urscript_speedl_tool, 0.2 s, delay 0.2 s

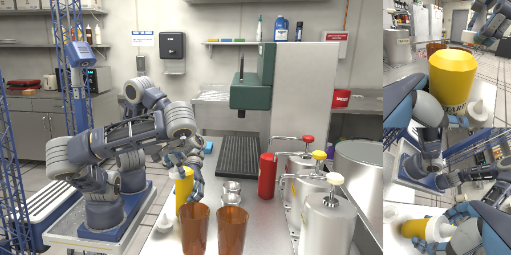R -41 361 750, 26 96 14, -49 1 87, 42, tips 13 10 105, 21 65 105, 6 64 105, -8 35 47. L -28 473 805, -57 60 -56, -70 0 71, 53, tips 13 -8 105, 17 -75 107, 4 -73 105, -11 -73 102. Camera 554, 0 29 96, 100 0 0

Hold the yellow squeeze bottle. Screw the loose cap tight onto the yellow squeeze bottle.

speedl(in_tool([-0.071, 0.066, 0.043, -0.08, 0.00, -0.24]), a=5) # right
rq_move(169) # right
set_thumb([0.000, 0.000, 0.000]) # right
set_index([0.000, 0.000, 0.000]) # right
set_middle([0.000, 0.000, 0.000]) # right
set_ring([0.000, 0.000, 0.000]) # right
speedl(in_tool([0.000, 0.000, 0.000, 0.00, 0.00, 0.00]), a=5) # left
rq_move(135) # left
set_thumb([-0.005, -0.004, -0.004]) # left
set_index([0.008, 0.000, -0.004]) # left
set_middle([0.000, 0.000, 0.000]) # left
set_ring([0.000, 0.000, 0.000]) # left
